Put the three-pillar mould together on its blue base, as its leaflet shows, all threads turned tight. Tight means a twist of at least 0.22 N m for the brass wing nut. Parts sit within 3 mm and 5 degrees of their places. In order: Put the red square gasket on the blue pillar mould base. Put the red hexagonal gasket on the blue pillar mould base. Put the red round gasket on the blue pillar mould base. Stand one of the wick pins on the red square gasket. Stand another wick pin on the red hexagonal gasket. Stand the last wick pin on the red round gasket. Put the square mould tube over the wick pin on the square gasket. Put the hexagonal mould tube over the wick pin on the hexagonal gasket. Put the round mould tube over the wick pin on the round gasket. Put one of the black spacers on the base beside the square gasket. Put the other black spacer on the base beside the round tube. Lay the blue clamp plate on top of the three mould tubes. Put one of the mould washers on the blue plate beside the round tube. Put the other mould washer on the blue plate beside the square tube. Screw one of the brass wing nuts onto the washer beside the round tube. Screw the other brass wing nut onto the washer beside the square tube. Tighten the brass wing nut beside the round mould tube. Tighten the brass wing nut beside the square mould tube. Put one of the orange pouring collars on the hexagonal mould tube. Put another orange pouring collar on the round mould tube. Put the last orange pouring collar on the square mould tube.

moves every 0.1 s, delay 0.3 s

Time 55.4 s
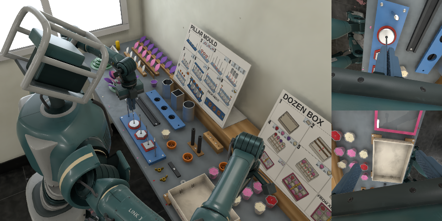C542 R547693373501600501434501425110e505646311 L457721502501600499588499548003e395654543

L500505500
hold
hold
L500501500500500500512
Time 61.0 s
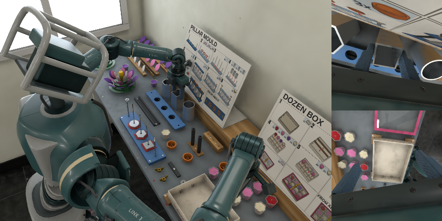C542 R547693373501600501434501425110e505646311 L508732538499600501557501418046e435661533

L500500500500500500490
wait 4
L500494500
L500486499
L498473495
L494462488
L489453477500501500500
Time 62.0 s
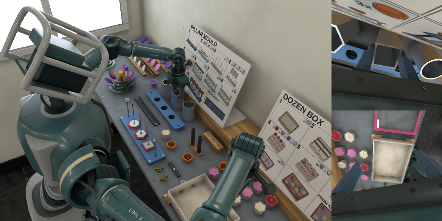C542 R547693373501600501434501425110e505646311 L508730538499600501557501418045e435661533

L485448467500502500500e485471503
L480446456500502500500
L476447447499502501500
L473453442499503501500
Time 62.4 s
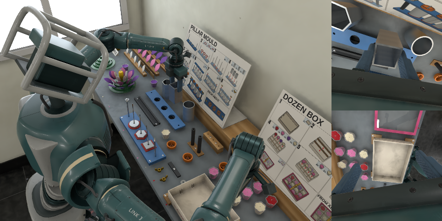C542 R547693373501600501434501425110e505646311 L506716533500600501557501418045e431654535

L473461442500503501500
L473473441500503501500
L473484440499503501500e503484493
L473494442e506486492
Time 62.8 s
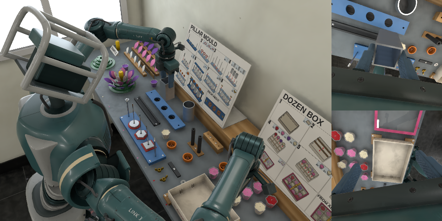C542 R547693373501600501434501425110e505646311 L495692509500600501554501416045e425643535

L474500444499502500500e509488491
L478507452499503500500e512492491
L483513461
L488515472499501501500
